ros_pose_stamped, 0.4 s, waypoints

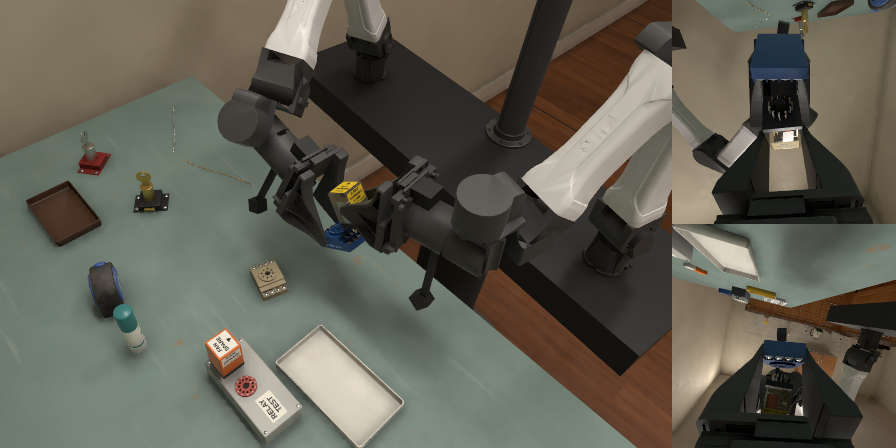R 419 49 126, -14 94 -31, -97 -19 -14, 42. L 405 82 203, 23 -97 -5, 97 23 5, 34. Camera 746 462 757, -41 -51 -76, -80 60 4
right_pose: {position: {x: 0.4192, y: 0.0490, z: 0.1256}, orientation: {x: -0.651, y: 0.481, z: 0.415, w: 0.415}}
right_gripper: {position: 0.0425}
left_pose: {position: {x: 0.4050, y: 0.0823, z: 0.2033}, orientation: {x: 0.462, y: 0.558, z: -0.414, w: 0.551}}
left_gripper: {position: 0.0343}

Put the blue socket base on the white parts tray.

right_pose: {position: {x: 0.4196, y: 0.0496, z: 0.1268}, orientation: {x: -0.651, y: 0.480, z: 0.415, w: 0.417}}
right_gripper: {position: 0.0325}
left_pose: {position: {x: 0.4066, y: 0.0595, z: 0.2093}, orientation: {x: 0.486, y: 0.514, z: -0.419, w: 0.569}}
left_gripper: {position: 0.0243}
